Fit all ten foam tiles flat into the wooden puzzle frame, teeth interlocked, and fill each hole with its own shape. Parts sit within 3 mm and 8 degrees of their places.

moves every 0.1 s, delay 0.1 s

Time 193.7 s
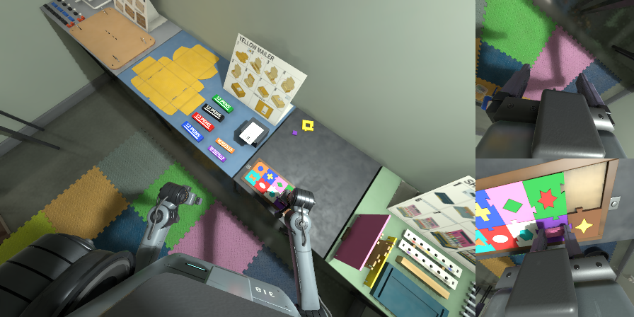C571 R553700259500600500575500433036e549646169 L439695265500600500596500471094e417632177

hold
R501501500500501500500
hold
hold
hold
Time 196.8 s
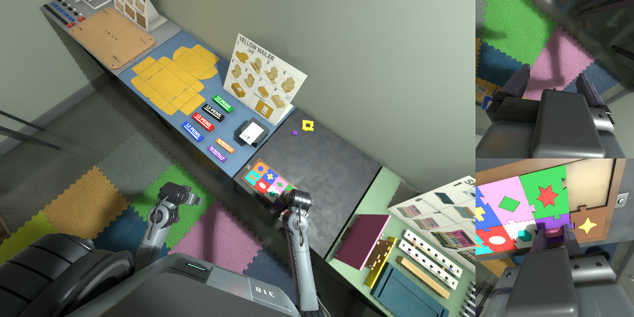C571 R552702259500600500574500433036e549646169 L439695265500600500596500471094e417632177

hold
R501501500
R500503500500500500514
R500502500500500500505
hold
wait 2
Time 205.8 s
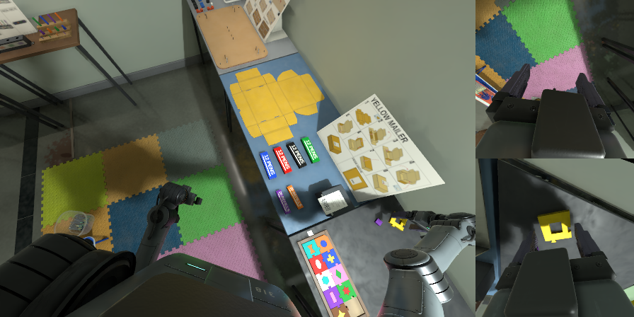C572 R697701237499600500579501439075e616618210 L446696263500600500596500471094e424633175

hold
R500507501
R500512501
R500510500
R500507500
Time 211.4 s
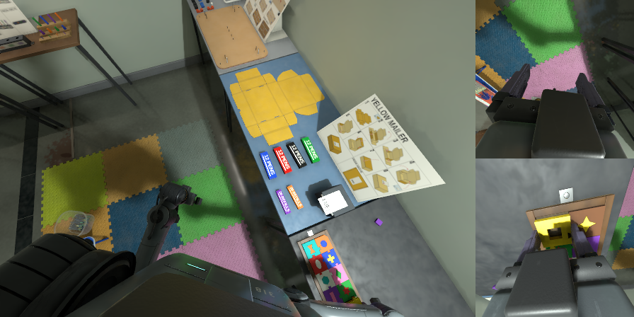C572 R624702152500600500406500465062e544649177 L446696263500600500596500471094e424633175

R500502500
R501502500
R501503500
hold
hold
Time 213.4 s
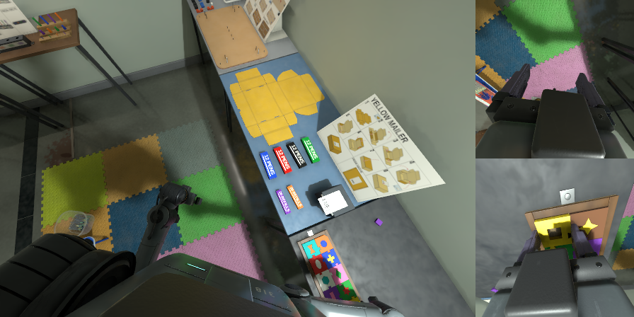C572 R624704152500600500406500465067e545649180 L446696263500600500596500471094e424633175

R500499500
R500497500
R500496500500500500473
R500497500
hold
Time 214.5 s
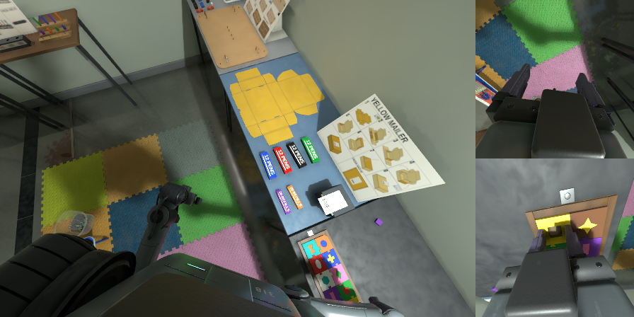C572 R624703152500600500406500465040e545649179 L446696263500600500596500471094e424633175

hold
R500501500
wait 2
R500495500500500500497
R500490501
R503488505500496500500
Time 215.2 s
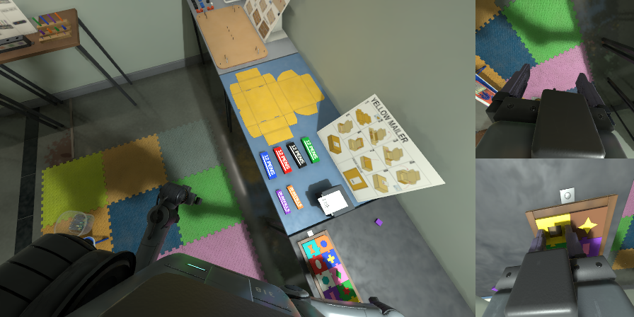C572 R624702153500600500406500465040e545649179 L446696263500600500596500471094e424633175

R508490513500492500500
R514494523500486500500
R519498532500480500500
R524500540500476500500
R527500545501473500500
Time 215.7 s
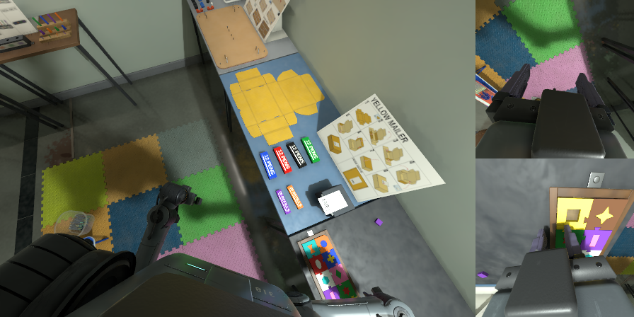C572 R631699164500600499418500442037e546649175 L446696263500600500596500471094e424633175

R528500546501472500500
R528500546500472500500
R527500547500472500500
R527499547501472500500
R528499546501472500500
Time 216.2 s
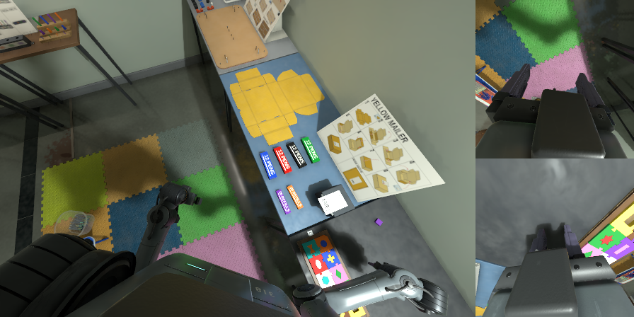C572 R648699193499600500465499406037e562649181 L446696263500600500596500471094e424633175

R528500546501472499500
R528500547501472499500
R527500547500472500500
R527499546500471500500
R527499545501471499500
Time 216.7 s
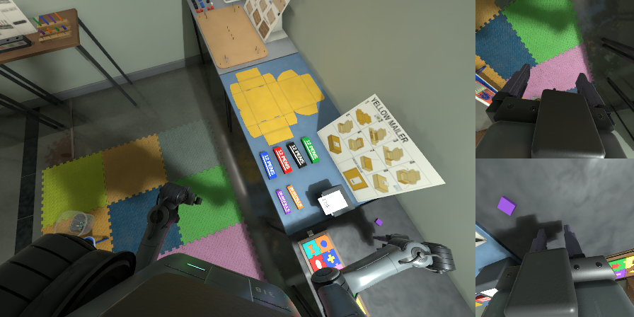C572 R662699216499600499514499401037e575647191 L446696263500600500596500471094e424633175

R523500539501472499500
R518502530500473500500
R513503521500477500500
R509504514501481500500
R504505508501487500500
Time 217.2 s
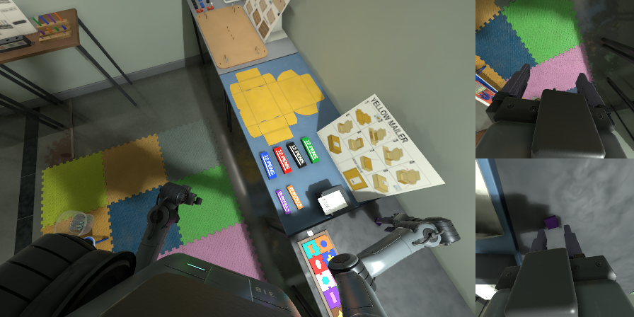C572 R673700234500600499560500420037e588641202 L446696263500600500596500471094e424633175

R502505504501492499500
R501503502500496499500
hold
R500500500500500500500
hold
hold
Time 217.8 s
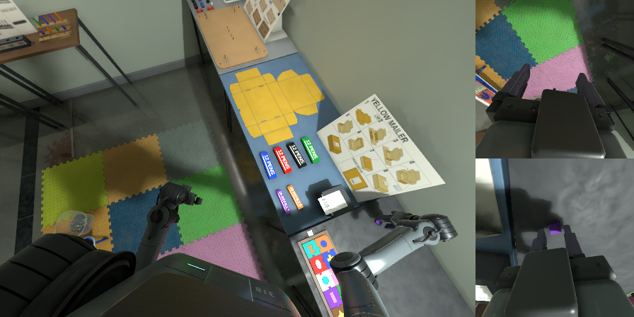C572 R674702235500600500569500427037e589640204 L446696263500600500596500471094e424633175

hold
R500505500
R500511499500499500500
R500511499
R500507500
hold
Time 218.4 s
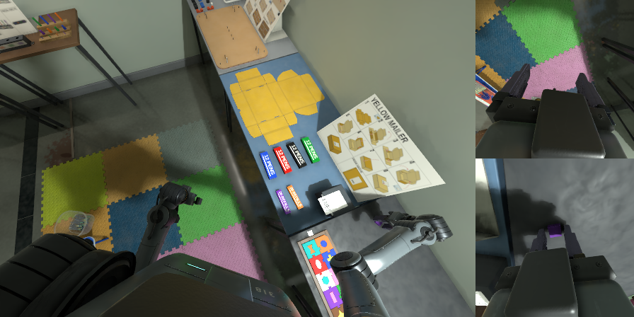C572 R674705235500600500569500428037e589640204 L446696263500600500596500471094e424633175

hold
R500500500500500500480
hold
hold
hold
hold
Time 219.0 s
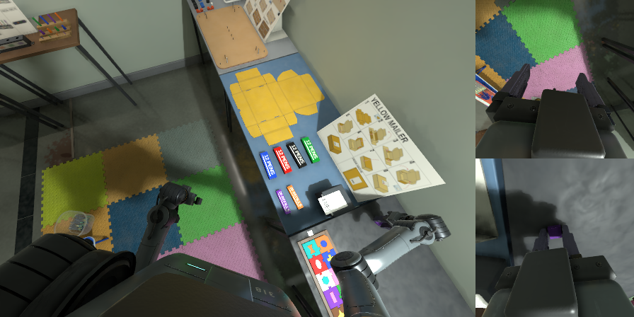C572 R674706235500600500569500428024e589640204 L446696263500600500596500471094e424633175

hold
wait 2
R500492500500500500490
R500484499
R497484494500501500500
R492488487500502500500
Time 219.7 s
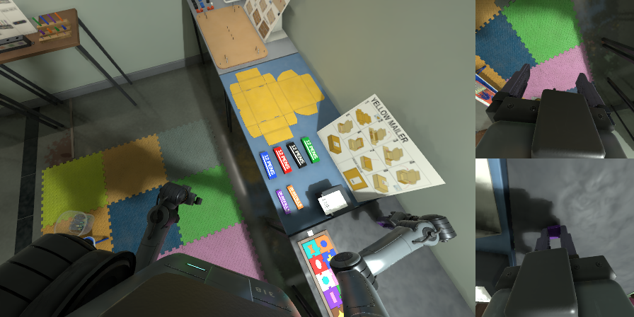C572 R673701234500600500569500427024e588641203 L446696263500600500596500471094e424633175

R485494477500503500500
R480499467500504501500
R476501460500505501500
R474500456500505500500
R472500454499506500500
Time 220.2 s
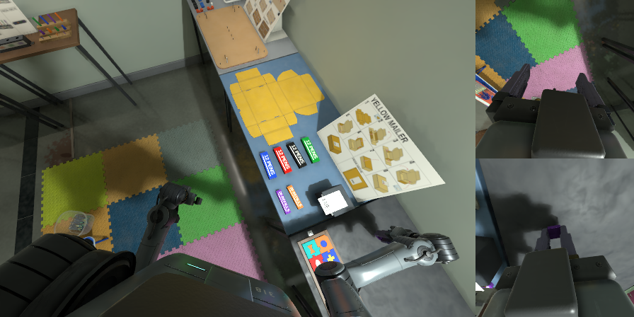C572 R664699218500600501564500423024e578646196 L446696263500600500596500471094e424633175

R472501453499506501500
R473501453500506501500
R473500454500506500500
R472500454499506500500
R472501454499506500500e473500490
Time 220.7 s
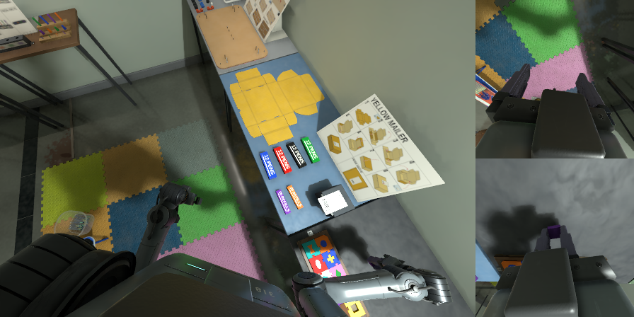C572 R648699192500600500554500416024e559650188 L446696263500600500596500471094e424633175

R472501454500505500500
R472500454500505501500
R472500454500506501500
R474500455499506500500
R477501462499506500500
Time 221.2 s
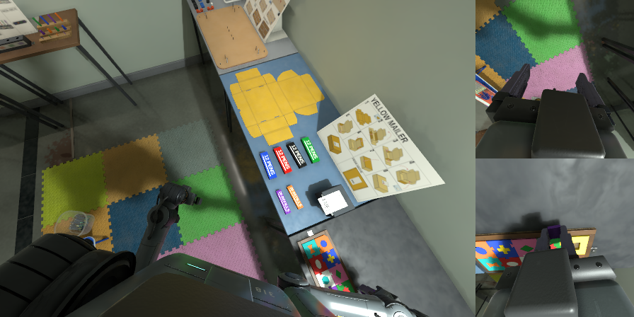C572 R632699166500600501545501410024e546650187 L446696263500600500596500471094e424633175

R482501470499506500500
R488503479500505500500
R492504486500503500500
R495505491500502501500
R497505495500502501500
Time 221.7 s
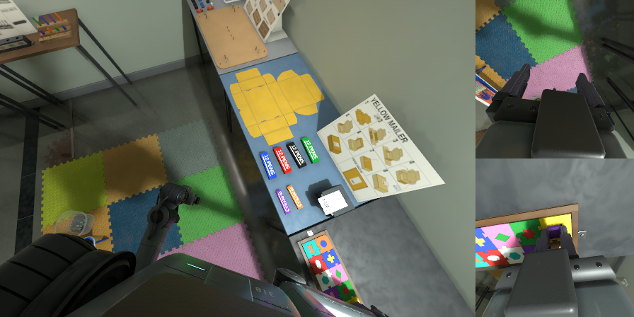C572 R624700153500600500537500407024e542649190 L446696263500600500596500471094e424633175

hold
hold
hold
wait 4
R500501500
R500502500
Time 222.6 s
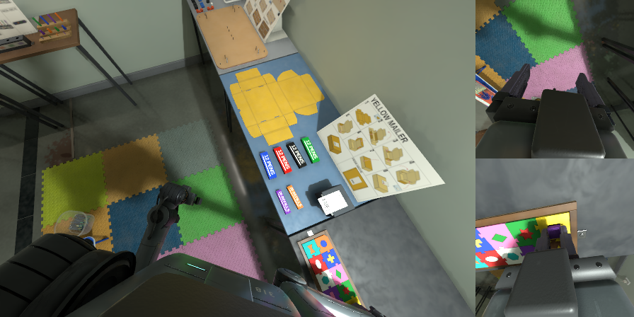C572 R624702152500600500535500406024e542649190 L446696263500600500596500471094e424633175

R500502500
R500502500
R500502500
R500502500
R500502500
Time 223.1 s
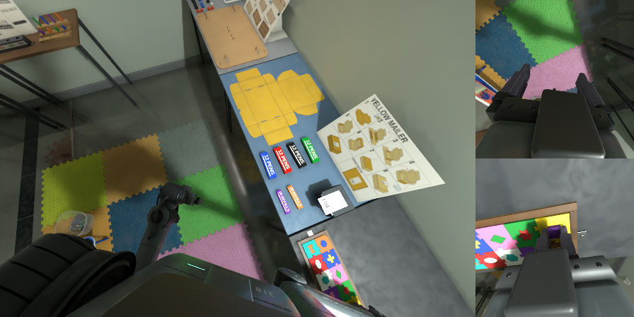C572 R624703152500600500535500406024e542649190 L446696263500600500596500471094e424633175

hold
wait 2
R500501500
R500503500500500500515
R500502500500500500505
hold
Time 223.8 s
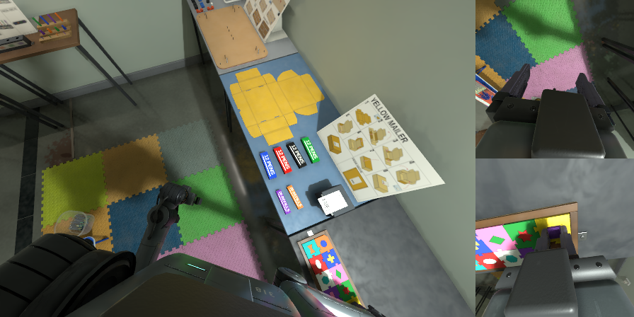C572 R624704152500600500535500406024e542649191 L446696263500600500596500471094e424633175

R500500500
R500500500
R500498500
R500496500500500500471
R500497500
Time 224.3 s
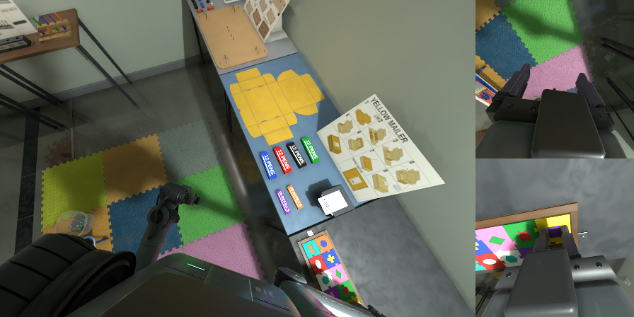C572 R624703152500600500535500406029e542649190 L446696263500600500596500471094e424633175

hold
hold
R500501500
R500504500
R500505500
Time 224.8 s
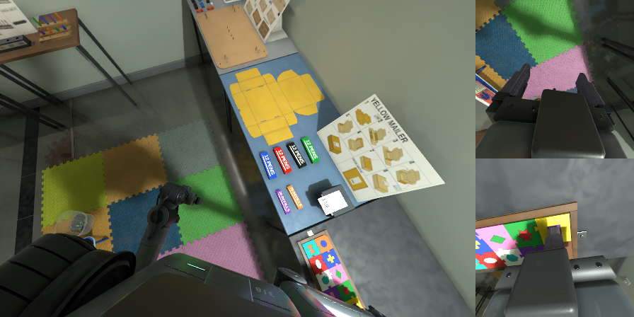C572 R624703152500600500535500406000e542649190 L446696263500600500596500471094e424633175

R500503500
hold
hold
R500495500
R500488500500500500540
R500481500500500500540
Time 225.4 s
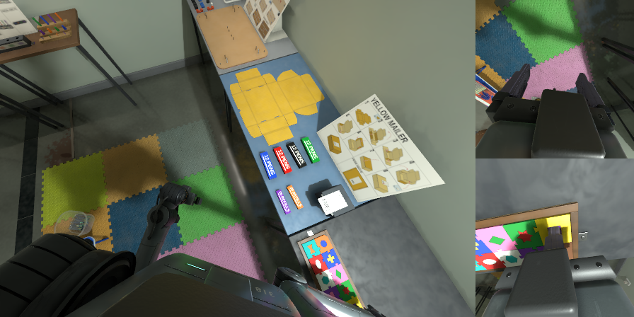C572 R624702152500600500535500406000e542649190 L446696263500600500596500471094e424633175

R500477500500500500540
R500475500500500500540
R500475500500500500540
R500476500500500500540
R500477500500500500540
